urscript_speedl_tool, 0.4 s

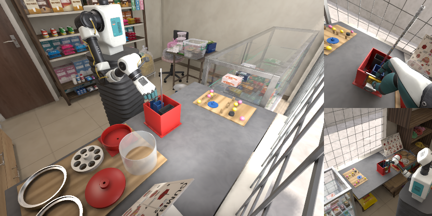R -58 444 661, 21 97 15, 66 -3 -75, 8, tips 16 31 125, 16 63 126, 7 45 63, -10 43 56, -22 42 51. Base. Camera 584, -2 61 79, 100 3 0

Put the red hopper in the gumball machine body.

speedl(in_tool([0.010, 0.000, -0.069, -0.05, -0.01, 0.03]), a=5)
rq_move(232)
set_thumb([-0.001, -0.004, 0.000])
set_index([0.000, 0.000, 0.000])
set_middle([0.000, 0.001, 0.005])
set_ring([0.000, 0.000, 0.000])
set_little([-0.001, -0.003, 0.003])
set_base([0.000, 0.000, 0.000])
